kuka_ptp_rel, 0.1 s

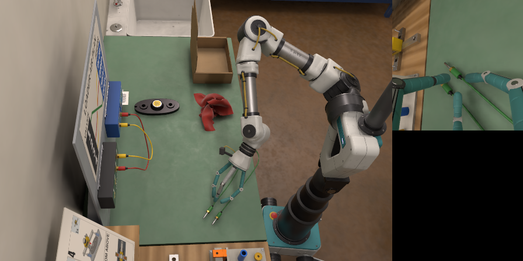R joints 115 21 -121 127 -143 37 84, 451 137 40, 41 61 -68, -38 -57 -73, 29, tips 0 -21 200, 18 10 199, -18 11 200. Torso joints 348. Camera 591 759 1314, -3 -59 -81, -100 -6 7

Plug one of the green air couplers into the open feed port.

PTP_REL {A1 -0.37, A2 -0.80, A3 -0.16, A4 -1.36, A5 0.07, A6 -1.00, A7 -0.44}
GRIP(25.1)
SET_thumb({thumb_x 0.0, thumb_y 3.0, thumb_z 0.0})
SET_index({index_x -2.2, index_y -1.1, index_z -0.5})
SET_middle({middle_x 2.9, middle_y -1.9, middle_z -0.1})
